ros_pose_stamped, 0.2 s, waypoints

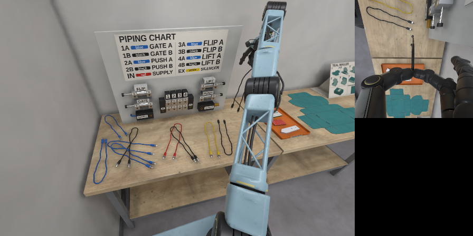R 753 -511 398, 3 0 -100, 100 -9 3, 0, tips 0 -13 160, 30 94 176, 0 7 163, -30 94 176. Base. Head -16 40. Camera 22 179 750, 74 -21 -64, -28 -96 0
pose: {position: {x: 0.7533, y: -0.5113, z: 0.3977}, orientation: {x: 0.737, y: 0.675, z: 0.012, w: 0.010}}
gripper: {position: 0.0000}
thumb: {thumb_x: 0.0000, thumb_y: -0.0132, thumb_z: 0.1595}
index: {index_x: 0.0303, index_y: 0.0944, index_z: 0.1763}
middle: {middle_x: 0.0000, middle_y: 0.0065, middle_z: 0.1627}
ring: {ring_x: -0.0303, ring_y: 0.0941, ring_z: 0.1762}
base: {forward: 0.0000, left: 0.0000, turn_left: 0.000}
head: {pan: -0.281, tilt: 0.698}

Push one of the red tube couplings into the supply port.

pose: {position: {x: 0.7554, y: -0.5162, z: 0.3965}, orientation: {x: 0.740, y: 0.672, z: 0.017, w: 0.017}}
thumb: {thumb_x: 0.0000, thumb_y: -0.0030, thumb_z: 0.1534}
index: {index_x: 0.0303, index_y: 0.0943, index_z: 0.1764}
middle: {middle_x: 0.0000, middle_y: -0.0106, middle_z: 0.1514}
ring: {ring_x: -0.0303, ring_y: 0.0942, ring_z: 0.1761}
base: {forward: -0.0002, left: 0.0000, turn_left: 0.000}
